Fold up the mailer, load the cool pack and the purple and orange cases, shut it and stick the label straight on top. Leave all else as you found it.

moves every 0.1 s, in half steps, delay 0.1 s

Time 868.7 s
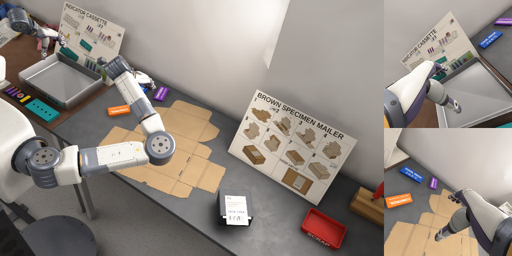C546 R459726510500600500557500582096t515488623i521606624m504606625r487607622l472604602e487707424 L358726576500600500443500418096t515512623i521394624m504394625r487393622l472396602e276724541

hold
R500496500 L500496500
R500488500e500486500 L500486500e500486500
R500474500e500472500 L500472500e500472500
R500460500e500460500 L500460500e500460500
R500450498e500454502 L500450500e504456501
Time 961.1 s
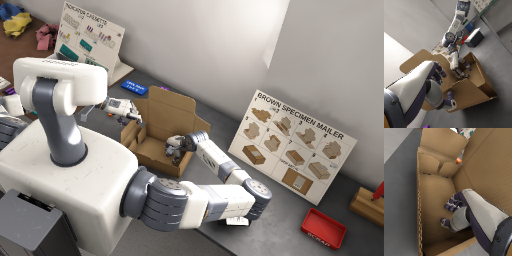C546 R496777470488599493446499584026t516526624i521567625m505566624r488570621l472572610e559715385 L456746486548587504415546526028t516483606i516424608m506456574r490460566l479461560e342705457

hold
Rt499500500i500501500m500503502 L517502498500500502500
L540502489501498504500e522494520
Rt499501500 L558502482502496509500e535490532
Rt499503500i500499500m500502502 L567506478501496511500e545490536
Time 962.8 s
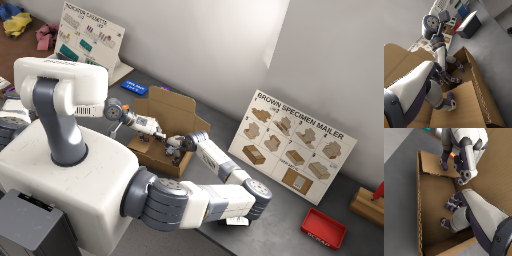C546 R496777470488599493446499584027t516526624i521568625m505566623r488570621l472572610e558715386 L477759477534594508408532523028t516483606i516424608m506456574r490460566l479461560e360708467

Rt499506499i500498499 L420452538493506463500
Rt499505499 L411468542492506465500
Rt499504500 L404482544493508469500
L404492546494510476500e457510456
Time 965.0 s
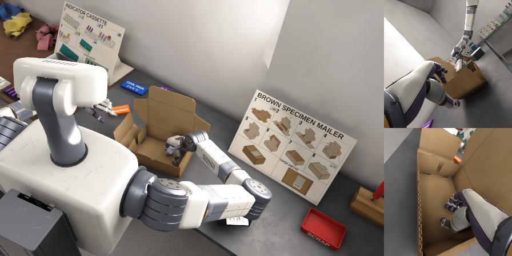C546 R496777470488599493446499584027t516526624i521568625m504566623r488569621l472572610e559715385 L429748496572569488436571530078t516504625i518399625m504424623r488438616l478453597e339715446

Lt500504499m500490499r501482498l499473495
Ll501491496
Rt499502500 Ll500494497
Rt499504500i500499500 L501512504t500488501i500512501m500512500r500511500l500510504
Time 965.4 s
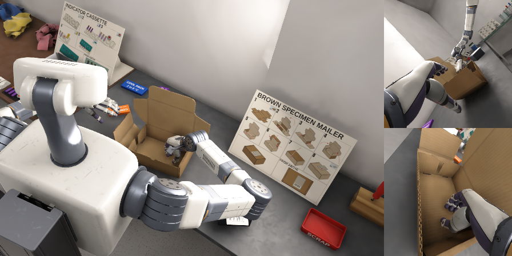C546 R496777470488599493446499584027t516526624i521568625m504566623r488569621l472572610e559715385 L429748496572569488436571530096t515512623i521394624m504394625r488394622l472400605e339715446

L501528504499502498500t500488501
L501540504t500486501i500513500m500512500r500511500l500511504
L503544505499500496500t500488500i500511500m500512500r500511500l500504501
Rt499502500 L505542503t500495500i500502500m500502500r500507500l500498499
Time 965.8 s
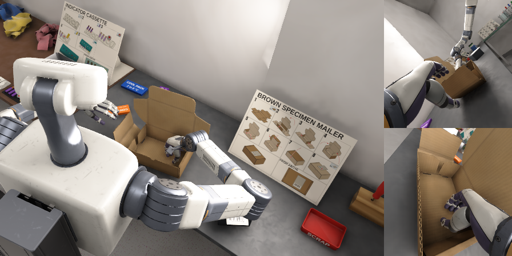C546 R496777470488599493446499584026t516526624i521567625m504567623r488570621l472572610e559715385 L428752496572568487438572530079t515500624i521407625m504406625r488405622l473413610e341718446

Ri500501500 L515538498499500498500t500485500i500507501m500505500r500507500l499499499
Rt499501500 L527530492499502498500t500497500i500502500m500501500l499498499
Rm500502502 L540524487t501486500i500509500m500506500l499498499
L549520485t500503500i500501500m500503500
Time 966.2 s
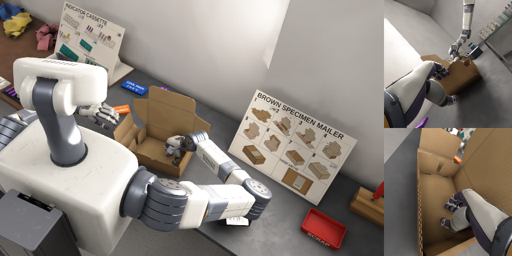C546 R496777470488599493446500584026t516526624i521568625m504567623r488570621l472572610e559715385 L431759495574566487439574530059t515487625i521415626m504412625r488414622l473416611e344722446

Rt499503500i500499500 L552518482e517514498
L550514482499500498500e515512500
L549508484
L549506484i501499499
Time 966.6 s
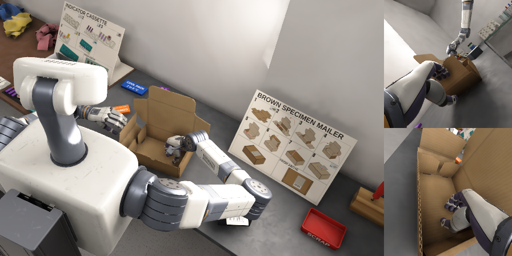C546 R496777470488599493446499584026t516526624i521567625m504566624r488569621l472572610e559715385 L440762491574565486440574530058t515489625i520416626m504415625r488414622l473417611e348725445

Rt499502500 L549504484
Ri500501500 L548504483
Rt499501500 L545502485
L541498485
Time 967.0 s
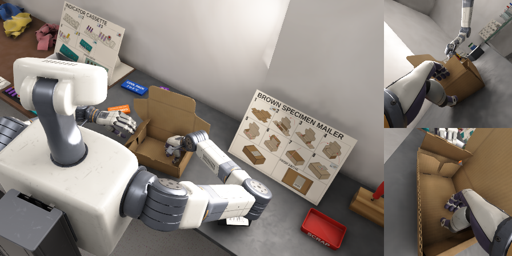C546 R496777470488599493446499584026t516526624i521567625m504566624r488569621l472572610e559715385 L450762487575565486441575529060t515490625i521415625m504415625r488414622l473417611e351728445

L538496489
Rt499502500 L535494490
L535494490e509500504
Rt499503500i500499500 L529496493i500500501
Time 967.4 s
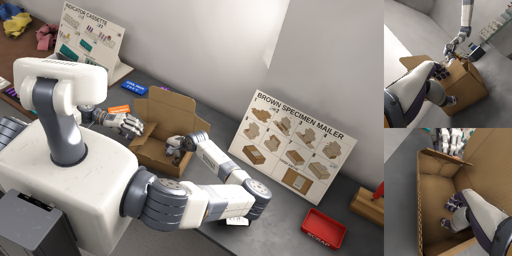C546 R496777470488599493446499584027t516525624i521568625m504566623r488569621l472572610e559715385 L457761484575565486441575530060t515490625i521415625m504415625r488414622l473417611e354730445

hold
hold
hold
Rt499502500i500501500 L503504503
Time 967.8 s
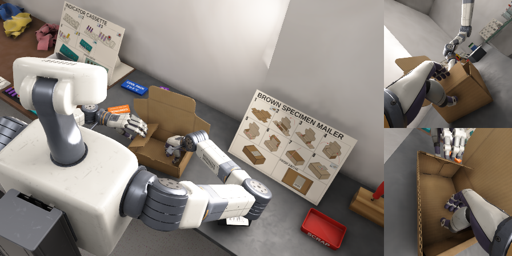C546 R496777470488599493446499584026t516525624i521567625m504566624r488569621l472572610e558715385 L461760482575565486440575530061t515491625i521415626m504415625r488414622l473417611e355730445

Rt499501500 L503504503500500502500t500501500i500505500m500506500r500506500l499498498
L505506503503498511500i500511500m500512500r500512500l499504498
L507508504507496522500
Rt499503500 L507510504508496527500i500505500m500505500r500505500l500508499
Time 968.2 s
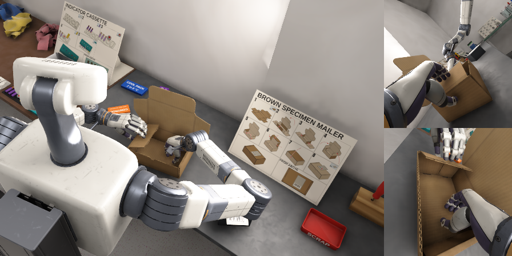C546 R496777470488599493446499584027t516525624i521568625m504566623r488569621l472572610e558715385 L461760482572569488437571530055t515492625i521421626m504423626r488423622l473419609e354729446

Rt499504500i500499500 L507510504509496529500t500498500i500502499r500503500
L507510504509496529500t501486499i499507498m500503499
L507510504509496529500t502474496i499513497m500507498
Rt499503500 L507510504507496529500t501481498i499510499m500505499r500504500l500503500
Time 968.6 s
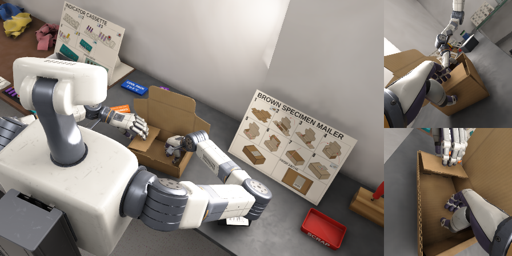C546 R496777470488599493446499584026t516526624i521567625m504566624r488569621l472572610e558715385 L461762482557582495423556532044t515486624i521426625m504427625r488427622l473425609e352723450

Rt499502500 L508508502507496529500t501489499i500508500m500505500r500508500l500508500e498460534
Ri500501500 L510508502509496529500t500498500i500503501m500502501
Rt499501500 L510508502509496529500
L508510502507496529500t500495500i500504500m500504500r500504499l500504500
